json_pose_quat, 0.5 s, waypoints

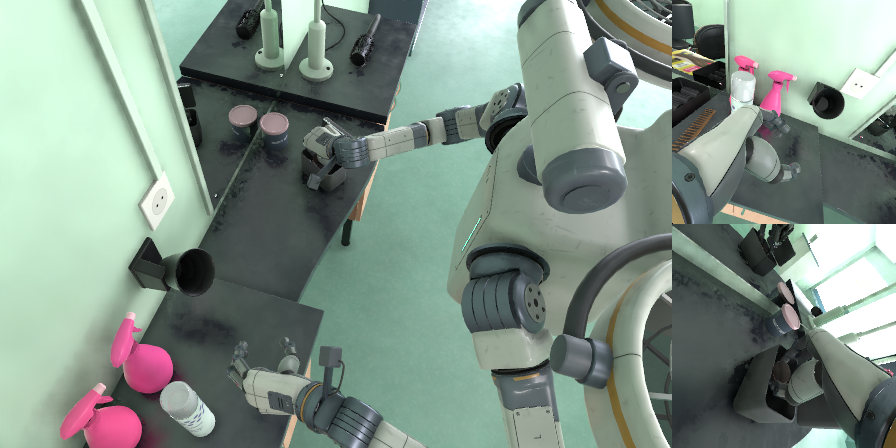R 441 -275 71, 3 -33 -94, 86 -47 19, 18, tips 14 23 124, 15 69 125, 7 45 63, -10 43 56, -22 42 51. L 373 262 205, 40 -70 -59, -87 -49 0, 52, tips 15 -13 124, 24 -80 126, 6 -81 126, -10 -41 66, -21 -39 59. Camera 228 479 973, 11 -54 -84, -96 -28 5
{"right": {"position": [0.441, -0.275, 0.071], "rotation": [0.153, 0.853, 0.494, -0.069], "gripper": 0.018, "thumb": [0.014, 0.023, 0.124], "index": [0.015, 0.069, 0.125], "middle": [0.007, 0.045, 0.063], "ring": [-0.010, 0.043, 0.056], "little": [-0.022, 0.042, 0.051]}, "left": {"position": [0.373, 0.262, 0.205], "rotation": [0.228, 0.770, -0.450, 0.392], "gripper": 0.052, "thumb": [0.015, -0.013, 0.124], "index": [0.024, -0.080, 0.126], "middle": [0.006, -0.081, 0.126], "ring": [-0.010, -0.041, 0.066], "little": [-0.021, -0.039, 0.059]}}

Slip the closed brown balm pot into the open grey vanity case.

{"right": {"position": [0.442, -0.276, 0.060], "rotation": [0.154, 0.853, 0.494, -0.068], "gripper": 0.003, "thumb": [0.016, 0.042, 0.119], "index": [0.018, 0.049, 0.120], "ring": [-0.010, 0.043, 0.055], "little": [-0.021, 0.041, 0.051]}, "left": {"rotation": [0.228, 0.769, -0.450, 0.392], "gripper": 0.053, "index": [0.024, -0.081, 0.125], "little": [-0.021, -0.039, 0.060]}}
